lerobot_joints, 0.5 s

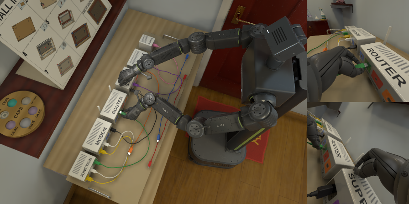R joints 65 7 -75 36 96 -13 -32, 744 5 109, 39 28 -88, 71 51 48, 0, tips 13 37 101, 13 50 105, 5 37 62, -8 34 55, -18 33 50. L joints 48 10 -54 55 -12 -68 136, 710 159 54, 65 -16 -74, -28 -96 -3, 4, tips 13 -29 104, 13 -52 105, 5 -38 52, -8 -36 47, -19 -35 43. Torso joints 774. Base. Camera 509 671 1397, 3 -41 -91, -99 -14 3
{"right_j1.pos": 65.5, "right_j2.pos": 6.6, "right_j3.pos": -75.1, "right_j4.pos": 35.8, "right_j5.pos": 96.1, "right_j6.pos": -13.0, "right_j7.pos": -31.8, "right_grip.pos": 0, "right_thumb_x.pos": 13.5, "right_thumb_y.pos": 37.1, "right_thumb_z.pos": 101.2, "right_index_x.pos": 13.1, "right_index_y.pos": 50.5, "right_index_z.pos": 105.5, "right_middle_x.pos": 5.4, "right_middle_y.pos": 36.8, "right_middle_z.pos": 62.2, "right_ring_x.pos": -8.0, "right_ring_y.pos": 34.1, "right_ring_z.pos": 55.2, "right_little_x.pos": -18.1, "right_little_y.pos": 32.7, "right_little_z.pos": 49.8, "left_j1.pos": 48.3, "left_j2.pos": 10.1, "left_j3.pos": -54.1, "left_j4.pos": 55.1, "left_j5.pos": -11.6, "left_j6.pos": -68.1, "left_j7.pos": 135.6, "left_grip.pos": 5, "left_thumb_x.pos": 13.3, "left_thumb_y.pos": -28.6, "left_thumb_z.pos": 104.4, "left_index_x.pos": 13.2, "left_index_y.pos": -52.0, "left_index_z.pos": 105.3, "left_middle_x.pos": 5.0, "left_middle_y.pos": -38.2, "left_middle_z.pos": 52.2, "left_ring_x.pos": -8.1, "left_ring_y.pos": -36.3, "left_ring_z.pos": 47.2, "left_little_x.pos": -18.5, "left_little_y.pos": -35.4, "left_little_z.pos": 42.7, "t1.pos": 774.4, "forward.pos": 0.0, "left.pos": 0.0, "turn_left.pos": 0.0}

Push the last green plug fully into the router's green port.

{"right_j1.pos": 64.4, "right_j2.pos": 5.9, "right_j3.pos": -73.6, "right_j4.pos": 34.3, "right_j5.pos": 97.4, "right_j6.pos": -13.8, "right_j7.pos": -35.3, "right_grip.pos": 45, "right_thumb_x.pos": 16.5, "right_thumb_y.pos": -4.9, "right_thumb_z.pos": 104.2, "right_index_x.pos": 13.2, "right_index_y.pos": 51.0, "right_index_z.pos": 105.0, "right_middle_x.pos": 5.4, "right_middle_y.pos": 36.7, "right_middle_z.pos": 62.2, "right_ring_x.pos": -8.0, "right_ring_y.pos": 34.2, "right_ring_z.pos": 55.3, "right_little_x.pos": -18.0, "right_little_y.pos": 32.7, "right_little_z.pos": 49.9, "left_j1.pos": 49.8, "left_j2.pos": 7.1, "left_j3.pos": -54.0, "left_j4.pos": 50.2, "left_j5.pos": -12.9, "left_j6.pos": -69.3, "left_j7.pos": 137.6, "left_grip.pos": 0, "left_thumb_x.pos": 17.3, "left_thumb_y.pos": -53.9, "left_thumb_z.pos": 93.3, "left_index_x.pos": 18.1, "left_index_y.pos": -26.9, "left_index_z.pos": 93.5, "left_middle_x.pos": 4.9, "left_middle_y.pos": -38.2, "left_middle_z.pos": 52.2, "left_ring_x.pos": -8.2, "left_ring_y.pos": -36.4, "left_ring_z.pos": 47.1, "left_little_x.pos": -18.3, "left_little_y.pos": -35.5, "left_little_z.pos": 42.6, "t1.pos": 773.6, "forward.pos": 0.0, "left.pos": -0.1, "turn_left.pos": 0.0}
